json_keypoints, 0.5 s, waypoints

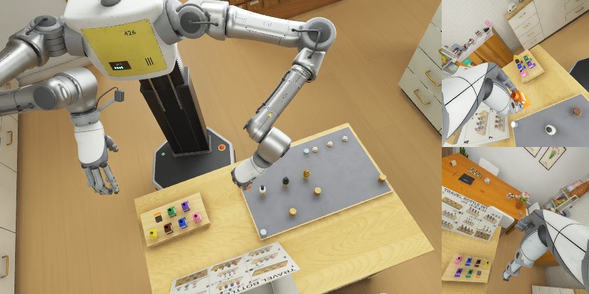R 562 11 548, 0 0 -100, 100 0 0, 104, tips 9 -10 133, 25 112 135, 7 113 135, -11 113 131. L 496 340 226, -2 1 -100, -36 93 1, 11, tips 15 -31 134, 16 -68 135, 7 -48 68, -11 -46 61. Base. Camera 951 365 1253, -51 -9 -86, 5 99 -13
{"right": {"points": [562.5, 11.2, 667.7, 500.5, 10.8, 547.8, 624.2, 10.8, 547.5], "thumb": [8.8, -10.0, 133.1], "index": [24.9, 112.2, 134.9], "middle": [6.5, 112.7, 135.3], "ring": [-11.4, 113.1, 131.4]}, "left": {"points": [497.6, 339.7, 345.5, 490.2, 354.7, 225.7, 501.2, 325.9, 225.4], "thumb": [15.3, -30.9, 134.1], "index": [16.4, -67.8, 135.4], "middle": [7.4, -48.2, 68.2], "ring": [-10.6, -46.4, 60.5]}, "base": [0.0, 0.0, 0.000]}

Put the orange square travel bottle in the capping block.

{"right": {"points": [562.5, 11.4, 667.7, 500.4, 11.1, 547.8, 624.1, 11.2, 547.5]}, "left": {"points": [539.7, 135.8, 337.3, 530.8, 140.9, 217.4, 547.3, 129.5, 217.3], "thumb": [16.2, -46.0, 130.2], "index": [18.4, -53.7, 130.6], "middle": [7.4, -48.2, 68.1], "ring": [-10.6, -46.5, 60.6]}, "base": [0.3, -0.1, 0.000]}
